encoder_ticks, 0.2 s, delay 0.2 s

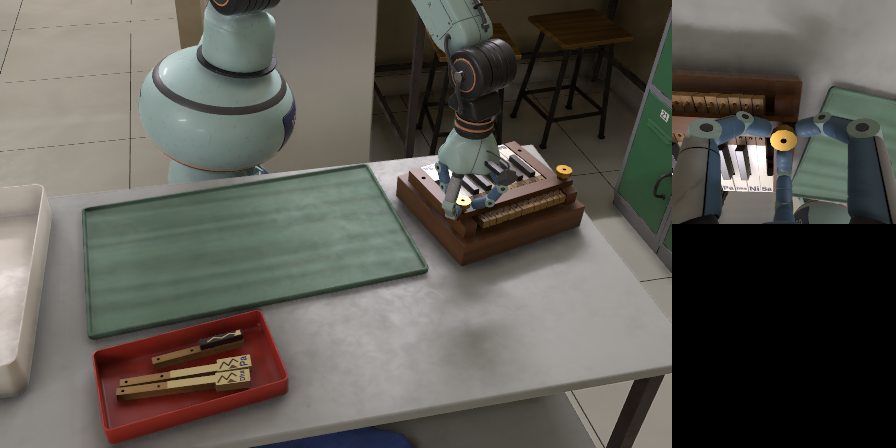R joints 48 41 81 9 52 126, 375 -435 88, 0 0 -100, -100 -2 0, 30, tips 0 -23 133, 20 11 133, -20 12 132. Torso joints 251. Base. Camera 192 -1398 818, -2 78 -63, 100 4 1
2593,2513,2969,2145,2644,3482,30,0,-23,133,20,11,133,-20,12,132,251,0,0,2048

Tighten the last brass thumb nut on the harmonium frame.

2593,2513,2968,2145,2645,3483,7,0,-16,130,11,7,129,-11,7,130,251,0,0,2048
